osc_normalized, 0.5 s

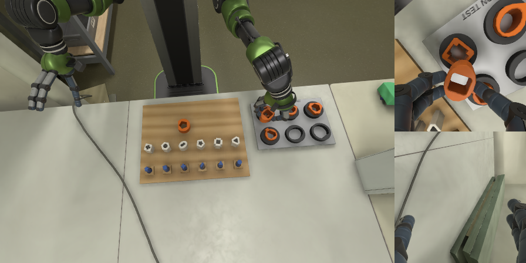R 460 -317 255, 82 -21 -53, 51 -13 85, 126, tips 0 -75 146, 12 74 147, -12 74 147. L 478 340 86, -2 -3 -100, 62 78 -4, 35, tips 0 25 145, 12 -27 146, -12 -26 146. Base. Camera 771 99 742, -36 -3 -93, 7 100 -6

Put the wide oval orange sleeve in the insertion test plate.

[0.000, 0.002, 0.001, 0.000, 0.000, 0.000, -1.00, 0.000, 0.000, 0.000, 0.000, 0.000, 0.000, 0.000, 0.000, 0.000, 0.314, 0.521, -0.059, 0.000, -0.008, -0.155, 0.68, 0.000, 0.000, 0.000, 0.000, 0.000, 0.000, 0.000, 0.000, 0.000, 0.000, 0.000, 0.000]
